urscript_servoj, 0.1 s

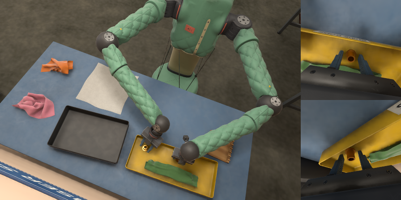R joints 98 22 -108 85 -111 73 -92, 954 -39 26, 44 -16 -88, 33 94 0, 44. L joints 89 31 -91 76 89 -87 46, 945 159 24, 0 0 -100, -1 100 0, 46. Torso joints 545. Base. Camera 1199 -26 1089, -45 -8 -89, -35 93 9
servoj([1.7089, 0.3876, -1.8787, 1.4890, -1.9362, 1.2767, -1.6000]) # right
rq_move(154) # right
servoj([1.5504, 0.5354, -1.5962, 1.3255, 1.5502, -1.5227, 0.8019]) # left
rq_move(148) # left
set_torso([0.545])
set_base([0.000, 0.000, 0.0000])

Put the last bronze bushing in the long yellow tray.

servoj([1.5501, 0.5358, -1.5953, 1.3245, 1.5512, -1.5232, 0.8003]) # left
set_base([0.000, 0.000, -0.0001])
